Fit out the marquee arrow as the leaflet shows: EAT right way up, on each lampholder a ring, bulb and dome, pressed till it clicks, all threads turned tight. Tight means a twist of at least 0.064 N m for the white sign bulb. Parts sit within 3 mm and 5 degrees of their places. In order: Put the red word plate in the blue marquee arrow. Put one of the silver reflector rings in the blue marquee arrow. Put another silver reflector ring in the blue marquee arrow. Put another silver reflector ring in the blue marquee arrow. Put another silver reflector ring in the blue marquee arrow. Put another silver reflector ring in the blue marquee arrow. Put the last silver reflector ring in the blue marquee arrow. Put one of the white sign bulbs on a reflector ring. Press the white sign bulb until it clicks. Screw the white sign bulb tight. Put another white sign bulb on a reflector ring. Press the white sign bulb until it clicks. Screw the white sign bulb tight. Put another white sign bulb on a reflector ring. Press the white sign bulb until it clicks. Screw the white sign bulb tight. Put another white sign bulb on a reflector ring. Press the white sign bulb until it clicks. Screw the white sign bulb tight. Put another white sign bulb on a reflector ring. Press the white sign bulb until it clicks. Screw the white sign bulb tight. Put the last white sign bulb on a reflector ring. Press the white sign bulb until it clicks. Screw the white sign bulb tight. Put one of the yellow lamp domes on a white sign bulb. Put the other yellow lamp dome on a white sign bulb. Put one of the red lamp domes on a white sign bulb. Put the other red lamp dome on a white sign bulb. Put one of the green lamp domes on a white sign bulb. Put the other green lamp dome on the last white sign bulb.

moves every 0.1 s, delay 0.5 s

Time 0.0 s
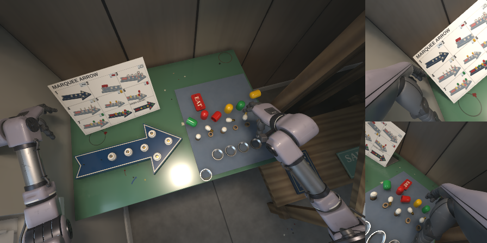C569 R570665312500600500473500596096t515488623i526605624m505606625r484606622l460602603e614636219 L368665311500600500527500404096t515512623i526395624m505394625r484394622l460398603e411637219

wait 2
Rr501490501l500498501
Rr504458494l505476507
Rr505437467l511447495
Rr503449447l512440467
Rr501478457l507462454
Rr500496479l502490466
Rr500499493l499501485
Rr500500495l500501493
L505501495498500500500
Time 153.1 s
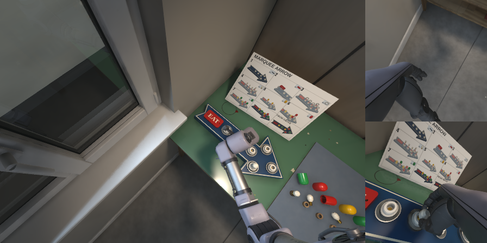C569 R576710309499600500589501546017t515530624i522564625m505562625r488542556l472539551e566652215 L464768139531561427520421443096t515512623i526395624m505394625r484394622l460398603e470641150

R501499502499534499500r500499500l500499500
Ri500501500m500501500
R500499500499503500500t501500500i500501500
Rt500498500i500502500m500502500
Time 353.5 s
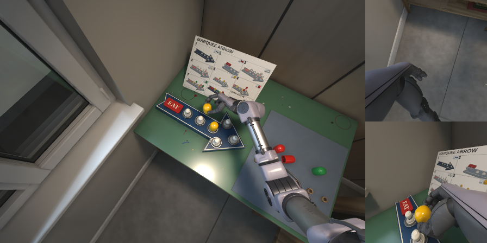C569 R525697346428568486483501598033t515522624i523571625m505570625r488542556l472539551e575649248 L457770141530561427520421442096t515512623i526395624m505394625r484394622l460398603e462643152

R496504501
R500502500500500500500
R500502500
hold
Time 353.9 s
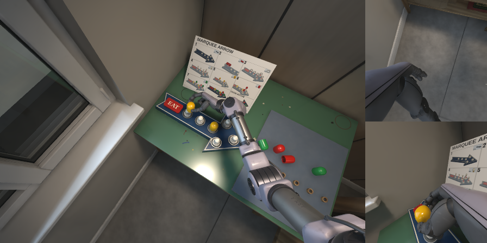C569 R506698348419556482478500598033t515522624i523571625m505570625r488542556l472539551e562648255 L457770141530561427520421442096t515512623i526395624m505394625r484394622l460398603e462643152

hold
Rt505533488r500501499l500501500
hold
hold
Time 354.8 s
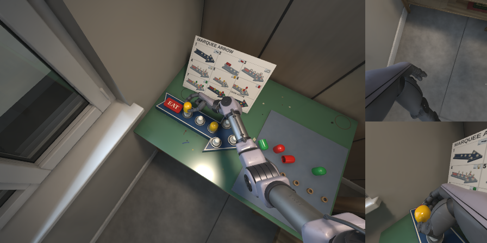C569 R503700349418555482478500598033t516523624i523571625m505570625r488543556l472540551e559647258 L457770141530561427520421442096t515512623i526395624m505394625r484394622l460398603e462644152

R501516500
R502511499
R502509498
R502508497
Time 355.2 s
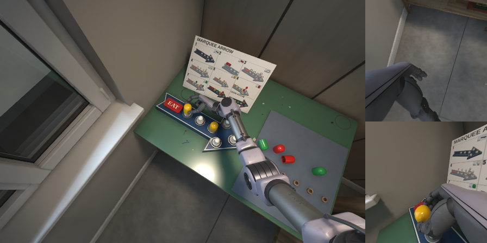C569 R504705349418555482478500598033t516523624i523571625m505571625r488543555l472540551e559646260 L457770141530561427520421442096t515512623i526395624m505394625r484394622l460398603e462643152

R502508496
R503510494t502532489i499482495
R504511493
R503512492
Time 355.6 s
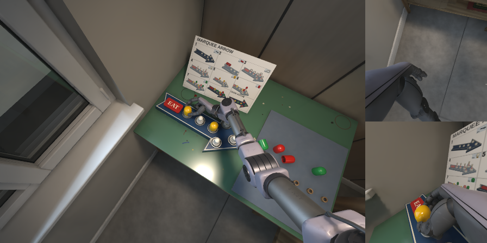C569 R504712349419555483478499598033t516523624i523571625m505571625r488543555l472540551e558644265 L457770141530561427520421442096t515512623i526395624m505394625r484394622l460398603e462643152

R504513491
hold
hold
hold
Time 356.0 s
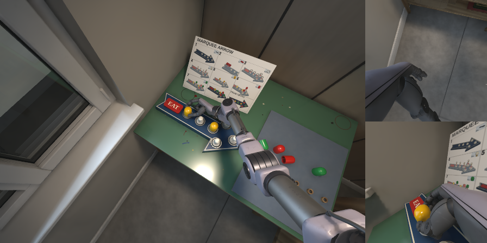C569 R504714349418555483479498598033t518523624i523572625m505571625r488543555l472540551e558643267 L456771141530561427520421442096t515512623i526395624m505394625r484394622l460398603e462644152

R503510492
R502507493
R501503496
R500499498
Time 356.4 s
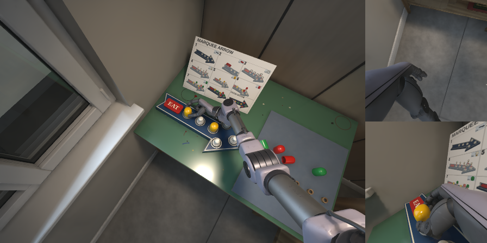C569 R504714349418554484478497598033t518523624i523572625m505571625r488543555l472540551e558642268 L456771141530561427520421442096t515512623i526395624m505394625r484394622l460398603e462644152

R500497499
R500496500
R500496500
hold
Rt505532489m500483494
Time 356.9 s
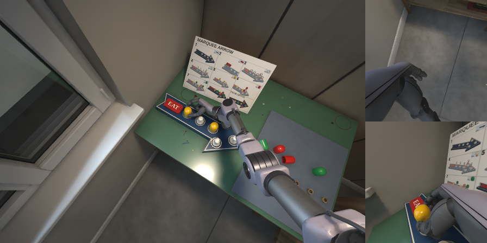C569 R504714349418555483478497598033t518523624i523572625m505571625r488543555l472540551e558643267 L456771141530561427520421442096t515512623i526395624m505394625r484394622l460398603e462644152

hold
Rt504525493i499486497m500487496
R500498500t501508498i500495499m500495498
R500500500t499500500i500501500m500501500
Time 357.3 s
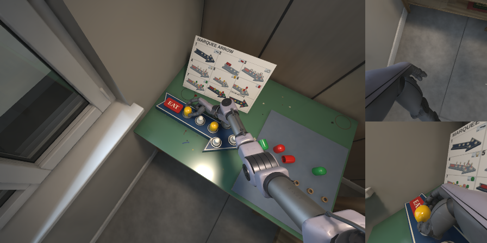C569 R504713349419556483479499598033t515523624i523572625m505571625r488543555l472540551e557643266 L456770141530561427520421443096t515512623i526395624m505394625r484394622l460398603e462643152

Rt500499500
hold
Rt500500499i500501500m500501500
Rt500498500i500503500m500503500
Rt500493500i501507500m500507500r500499503l500499502
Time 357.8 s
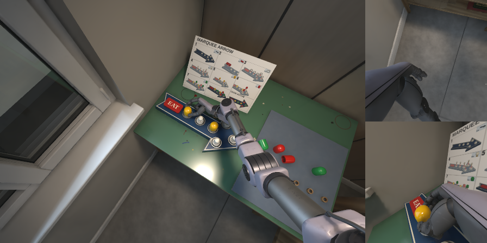C569 R504713349419556483479499598034t515523624i523572626m505572626r488543555l472540551e557643266 L457770141530561427520421442096t515512623i526395624m505394625r484394622l460398603e462643152

Rt500492501i501507500m500508500r500499505l500498505
Ri500504500m500504500r500499505l501498506
Rt500498500r500499506l500499505
R500493500i500499500r500499505l500500503
R500485500r500499504l500500502
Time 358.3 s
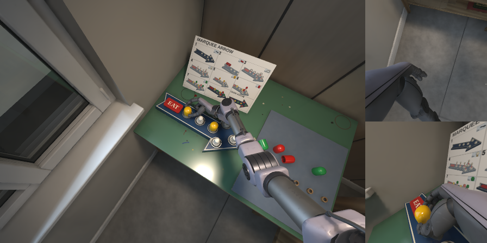C569 R504713349419556483478499598040t515520624i523576626m505575626r488543556l472540551e557643266 L457770141530561427520421442096t515512623i526395624m505394625r484394622l460398603e462644152

R503478498
R507471497r500499501
R518473493500500498500
R530480487499501497500
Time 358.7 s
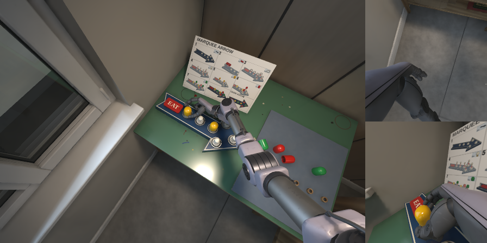C569 R504713349419556483478499598052t515513624i524581626m505581626r489541563l473538558e557643266 L457770141530561427520421442096t515512623i526395624m505394625r484394622l460398603e462644152

R540488482498501497500
R547492479498501496500
R550495479498501496500
R551497478498501496500
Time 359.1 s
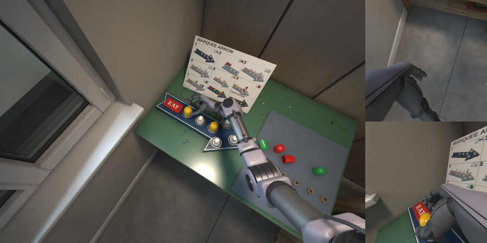C569 R506702348419556483478499598052t515513624i524580626m505581626r489540566l473538559e560647258 L456770141530561427520421443096t515512623i526395624m505394625r484394622l460398603e462644152

R549499479498500496500
R550501479497501496500
R550502479497501496500
R549503479498501496500
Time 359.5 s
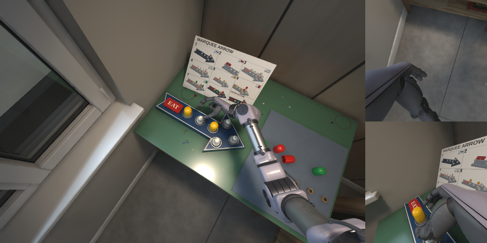C569 R524697340423561483480503598052t515513624i524580626m505581626r489540566l473538559e574650247 L456770141530561427520421443096t515512623i526395624m505394625r484394622l460398603e462643152

R549504479498501496500
R551505478497501495500
R550505479497501495500
R549505480498501496500
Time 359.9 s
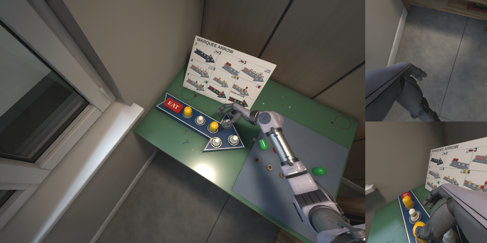C569 R546697331426565482483507598052t515513624i524580626m505581626r489540566l473538559e594645238 L457770141531561427520421442096t515512623i526395624m505394625r484394622l460398603e462644152

R550505479497502496500
R550505478497502495500
R550506478497501495500
R549507479497501496500
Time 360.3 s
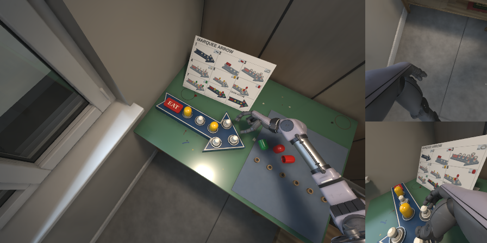C569 R568699321431570481485512598052t515513624i524580626m505580626r489540566l473538559e612635232 L457770141531561427520421443096t515512623i526395624m505394625r484394622l460398603e462643152

R550508479497502496500
R549508479497502495500
R548509479497501495500
R547511480497501496500
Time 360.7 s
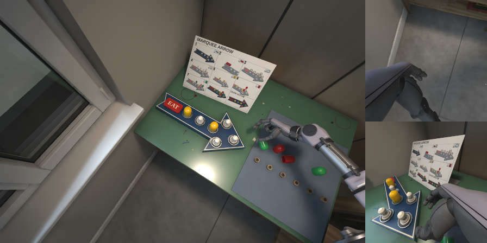C569 R589701312435574480488516598052t515513624i524580626m505580626r489540566l473538559e626620230 L457770141531561427520421443096t515512623i526395624m505394625r484394622l460398603e462644152

R548513480497502496500
R547515479497502496500
R544515481497502496500
R539514484498501496500
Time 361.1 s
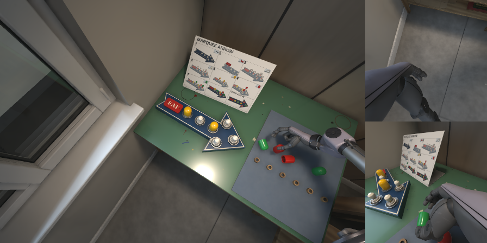C569 R611705303440577479492521597052t515513624i524580626m505580626r489540566l473538559e633610230 L457770141531561427520421442096t515512623i526395624m505394625r484394622l460398603e462644152

R529513488498501497500
R515510493
R505506497
R502503500
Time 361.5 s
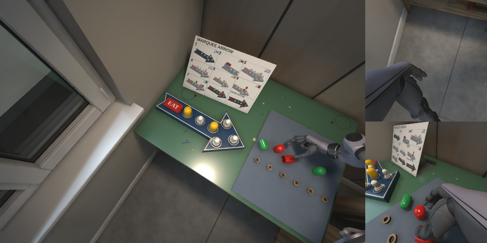C569 R632711294444579477496525597052t515513624i524580626m505580626r489540566l473538559e633610232 L457770141530561427520421442096t515512623i526395624m505394625r484394622l460398603e462643152

R501502500
R499501500500500499500
hold
hold
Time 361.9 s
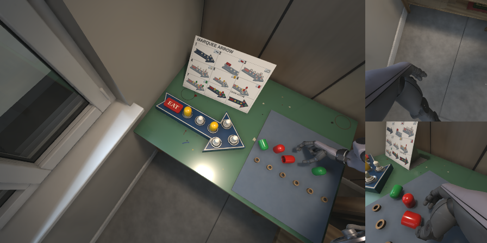C569 R642716290445580476498527596052t515513624i524580626m505580626r489540566l473538559e628616237 L456770141530561427520421442096t515512623i526395624m505394625r484394622l460398603e462643152

hold
hold
R495507499500500501500
R490514498
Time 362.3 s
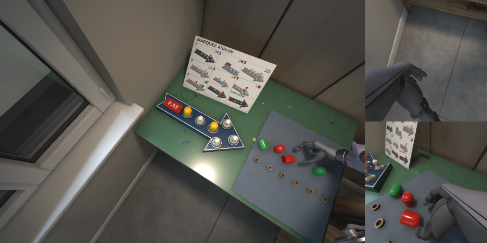C569 R642716290446581476498527596052t515513624i524580626m505580626r489540566l473538559e628617237 L456770141530561427520421442096t515512623i526395624m505394625r484394622l460398603e462644152

R485518496500500501500
R485517495
R487514496
R489511497t500502500i500498500m500498500
R493507498t500505500i499494500m500494500
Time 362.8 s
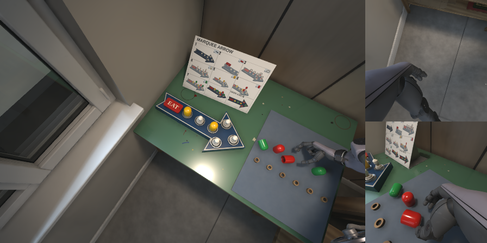C569 R641718289446581476498527596052t515513624i524580626m505580626r489540566l473538559e627618237 L457770141530561427520421442096t515512623i526395624m505394625r484394622l460398603e462643152

R496505499t500508500i499491500m500491500
Rt500510500i499490500m500489500
Rt500511500m500494499
Rt500499500i500498499m500499499
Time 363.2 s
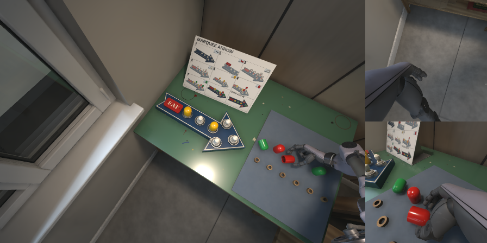C569 R635725288445580476498527596052t515514624i523580626m505580626r489540566l473538559e623623236 L456770141530561427520421442096t515512623i526395624m505394625r484394622l460398603e462643152

Rt501512497i499493498m500494497r500500499l500500499
Rt502525493i499487497m500487496r500500497l500500497
Rt503535488i499483495m500484494
R500498500t503533489r500500497
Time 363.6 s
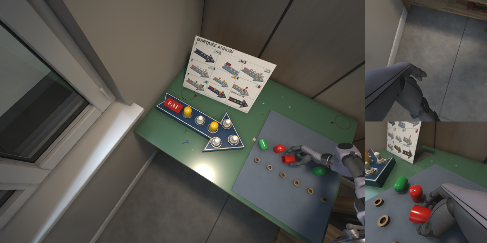C569 R633727287445580476498527596036t515520625i523571626m505572626r489540566l473538559e622624236 L456770141530561427520421442096t515512623i526395624m505394625r484394622l460398603e462644152

R500492500t504534489i498481495m500483494r500500497l500500498
R500484501l500500498
R499476503500498498500r500500497l500500498
R495472505501496495500t505534488r500501497l500501498
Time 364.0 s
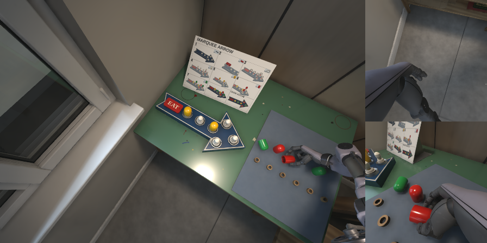C569 R633726287445580476498527596034t515521624i523570625m505571625r489540564l473538557e622624236 L457770141530561427520421442096t515512623i526395624m505394625r484394622l460398603e462644152

R489474509503493493500
R484479513504490491500r500501498l500501498
R481483515504487489500t504533489i499482495r500501498l500501498
R481485515504487488500
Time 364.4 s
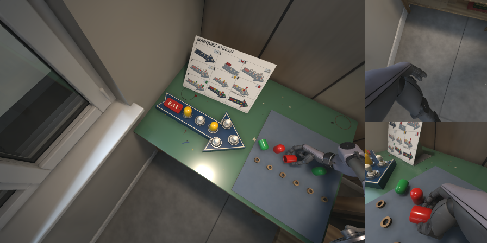C569 R633722288446581476498527596033t514521624i522570626m505570625r489540560l473538555e626621233 L457770141530561427520421443096t515512623i526395624m505394625r484394622l460398603e462643152

R480486515505487488500
R479488515506487488500t504532490i499483495m500484495r500502499l500501499
R478489515507486488500
R477491514507487489500
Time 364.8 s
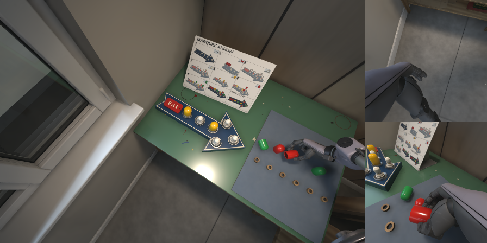C569 R629712292460588473489524596033t515522624i523570626m505570625r488541557l473539552e635606228 L457770141531561427520421443096t515512623i526395624m505394625r484394622l460398603e462644152

R476492513508487489500t504531490m500485494
R476492513509486489500t504530490
R476493512509486490500i499484495
R475494511509487490500
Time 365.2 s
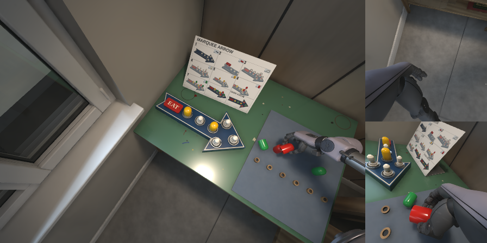C569 R621706298482595475474520594033t515522624i523570626m505570625r488543556l472540551e638600228 L457770141530561427520421443096t515512623i526395624m505394625r484394622l460398603e462644152

R473495509509487490500
R472495509509486491500t504532490
R471495508510486491500
R471495506510486492500t504533489i499483495
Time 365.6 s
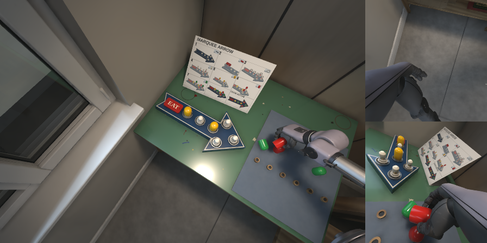C569 R612703304502599485458515590033t515521624i523570626m505570625r488543555l472540551e636605225 L456770141530561427520421443096t515512623i526395624m505394625r484394622l460398603e462643152

R469496504511486492500
R469496504511486493500
R469496502510486493500
R469496501511486493500
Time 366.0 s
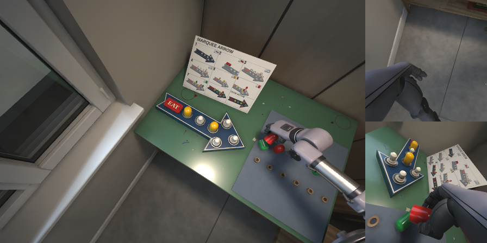C569 R601700309518598500443511581033t515521624i523570625m505570625r488543555l472540551e629617219 L456770141530561427520421442096t515512623i526395624m505394625r484394622l460398603e462643152

R468497500511486494500
R467498499511486495500
R468498498512486495500
R468499496512486496500
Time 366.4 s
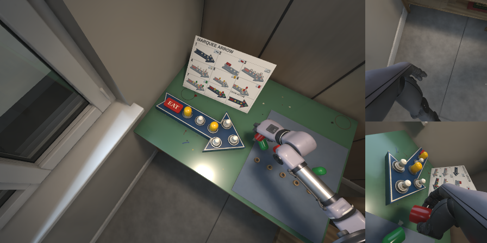C569 R588698312527594520428506569033t515521624i523570625m505570625r488543555l472540551e618630212 L456770141530561427520421443096t515512623i526395624m505394625r484394622l460398603e462643152

R467500494512486496500
R467501494512486496500
R469502494512486497500
R469503493512486498500
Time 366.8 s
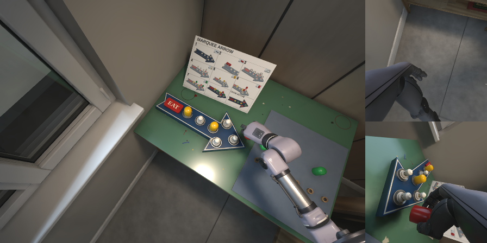C569 R574697312529586541415503553033t515521624i523570625m505570625r488543555l472540551e603640205 L456770141530561427520421442096t515512623i526395624m505394625r484394622l460398603e462644152

R470504491512486498500
R470505491512486498500
R472506492512486498500
R476507493510488499500
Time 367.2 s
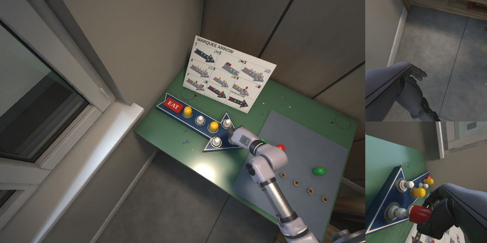C569 R559696311523575562406501535033t515521624i523570625m505570625r488543555l472540551e588645198 L456770141530561427520421443096t515512623i526395624m505394625r484394622l460398603e462643152

R484507495506492499500
R492506497503495500500
R497504499
R500503500500499500500
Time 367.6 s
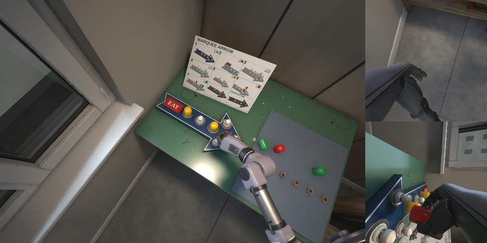C569 R546697308512562578401500515033t515521624i523570625m505570625r488543555l472540551e578646192 L456770141530561427520421443096t515512623i526395624m505394625r484394622l460398603e462643152

hold
hold
hold
R500506500
